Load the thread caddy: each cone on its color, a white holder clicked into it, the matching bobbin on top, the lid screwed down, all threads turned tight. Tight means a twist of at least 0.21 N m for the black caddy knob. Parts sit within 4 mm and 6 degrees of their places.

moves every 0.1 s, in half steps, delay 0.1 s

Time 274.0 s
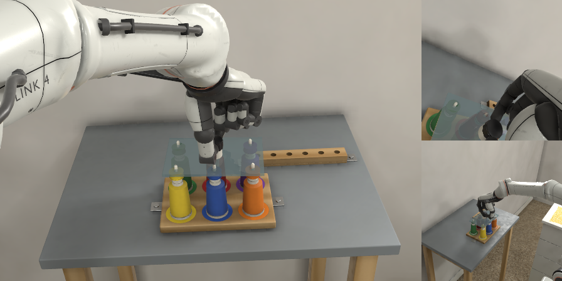C534 R494624432500600501534499594011t519543654i525588656m509564589r485561579l469559573e454530305

R502496496500512500500
R500498496500512500500
R494498500500512500500
R492498502500512500500
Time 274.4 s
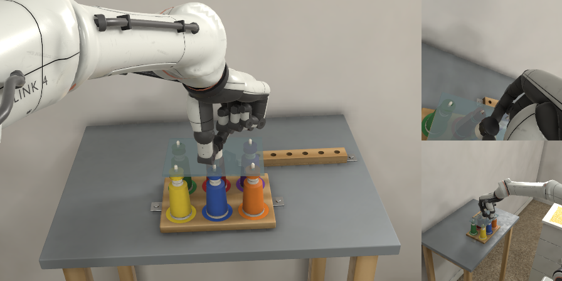C534 R495623432500600501540499591010t525544654i525587656m509564589r485561579l469559573e453530305

R492498502500510500500
R492498502500514500500
R490498501498520498500
R490496501498520498500
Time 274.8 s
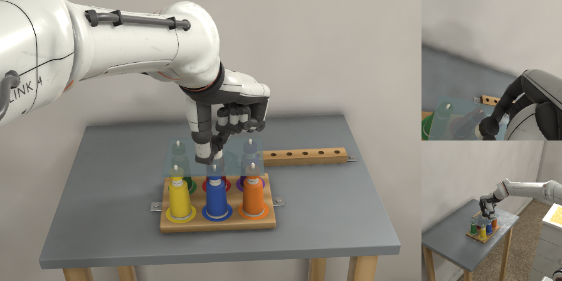C534 R495624431500600501548499588009t524544654i525587656m509564589r485561579l469559573e453530305

R490496503500516498500t503519492i504482491
R490498503500512500500
R490498503498510500500
R492498504498510498500
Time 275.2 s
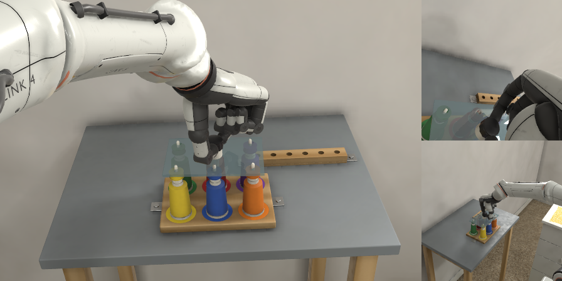C534 R495623431500600502557499582009t520545654i527587656m509564589r485561579l469559573e452530305

R492498504498510498500
R490498503498512500500
R492498502498518500500t509519491
R492498502500522498500
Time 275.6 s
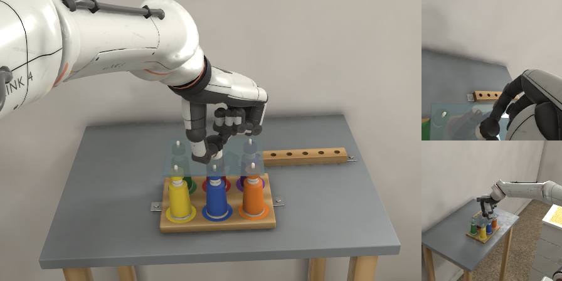C534 R495623431500600501564499577009t518545654i527587656m509564589r485561579l469559573e452530306

R492498504500524498500
R492498504498524500500
R492498502498524500500
R492498502498522498500
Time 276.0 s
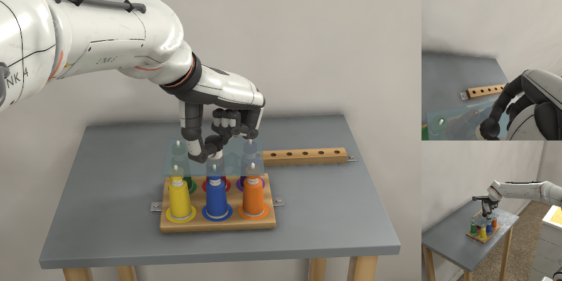C534 R495624431500600501575499566008t516545654i528587656m509564589r485561579l469559573e452530307

R492498502498518498500t514519491
R492498502498512500500
R492498502498510500500
R492498502498512500500t516519491
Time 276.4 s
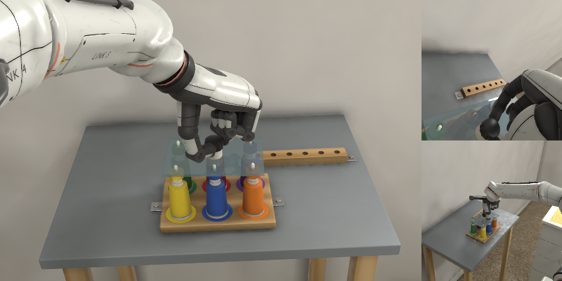C534 R495624431501600501582498558008t515545653i528587656m509564589r485561579l469559573e451530309

R492498504498512500500
R492498504498510500500
R494498504498510500500
R492498504498512500500t517520491
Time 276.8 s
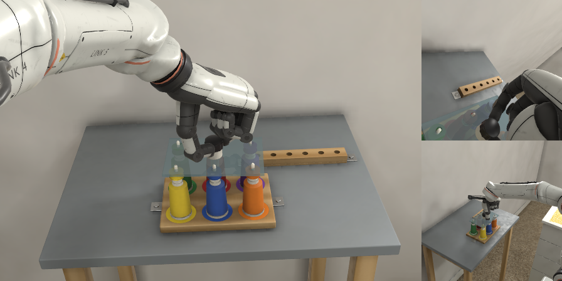C534 R495624431501600501585498553008t515545653i528587656m509564589r485561579l469559573e451531310

R492496504498512500500
R492496506498510500500t510518492
R489496509498508498500
R489496511498512498500
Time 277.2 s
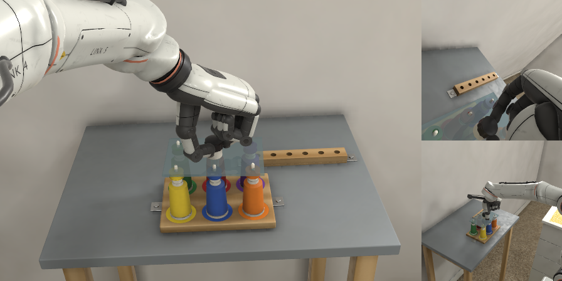C534 R495624430500600501589499546006t518546653i527585655m509564589r485561579l469559573e451531311

R489496509498518500500
R489496509498518500500
hold
hold
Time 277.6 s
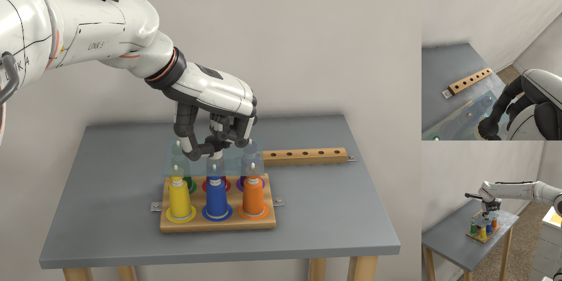C534 R495624430501600501593499536005t515547653i527585655m509564589r485561579l469559573e451532314

R498500500500500500500
hold
hold
R496498506
